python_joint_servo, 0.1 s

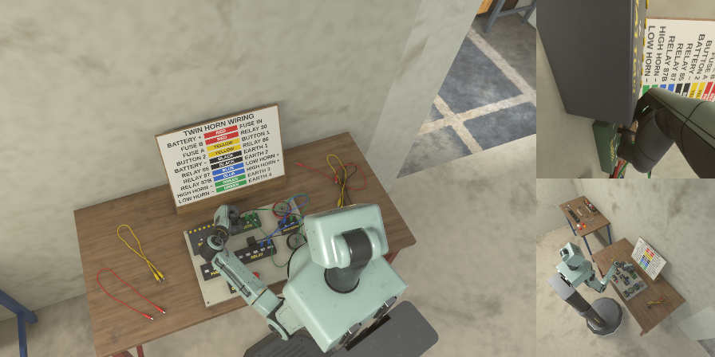R joints -13 3 97 -57 -72 4, 585 -94 55, -5 -80 -60, 100 -9 4, 0, tips 21 43 129, 24 68 133, 8 54 75, -14 52 67. Torso joints 690. Base. Camera -137 315 1574, 45 -33 -83, -56 -83 3
arm.servo_j([-0.221, 0.052, 1.697, -0.994, -1.256, 0.072])
arm.gripper.move(0.000)
arm.move_thumb(0.021, 0.043, 0.129)
arm.move_index(0.024, 0.068, 0.133)
arm.move_middle(0.008, 0.054, 0.075)
arm.move_ring(-0.014, 0.052, 0.067)
torso.move(0.690)
base.move(0.000, 0.000, 0.000)

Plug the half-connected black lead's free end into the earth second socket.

arm.servo_j([-0.224, 0.054, 1.696, -0.995, -1.258, 0.073])
arm.gripper.move(0.005)
arm.move_thumb(0.021, 0.037, 0.129)
arm.move_index(0.023, 0.073, 0.132)
arm.move_middle(0.008, 0.053, 0.077)
arm.move_ring(-0.014, 0.051, 0.069)
